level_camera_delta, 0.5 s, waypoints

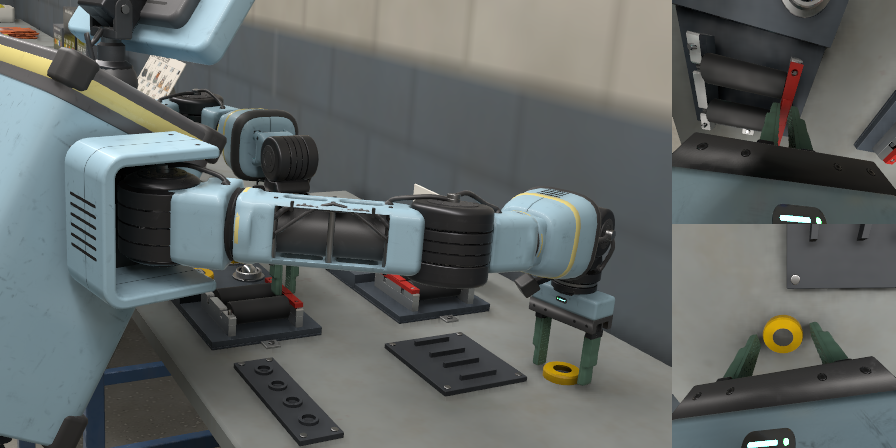R 362 546 1205, -1 100 -1, -63 1 78, 70. L -54 504 1361, 0 100 -1, 90 1 44, 13. Base. Camera 564, 2 28 96, 100 -6 0

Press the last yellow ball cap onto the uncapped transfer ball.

R500500500500500500472 L500506500500500500487 B500500500
